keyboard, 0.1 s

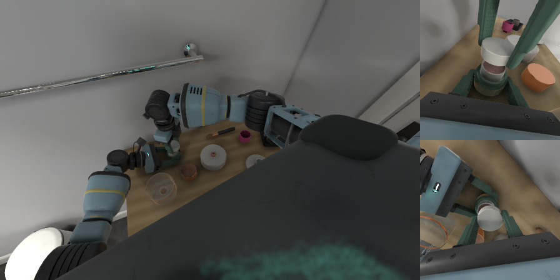R -152 504 366, 1 100 0, 25 0 97, 49. L -164 567 358, 83 39 40, 43 0 -90, 61. Base. Head -30 52. Camera 581, 0 79 61, 100 0 0

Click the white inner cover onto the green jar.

R> a2 f4 s2 x10 L> x10
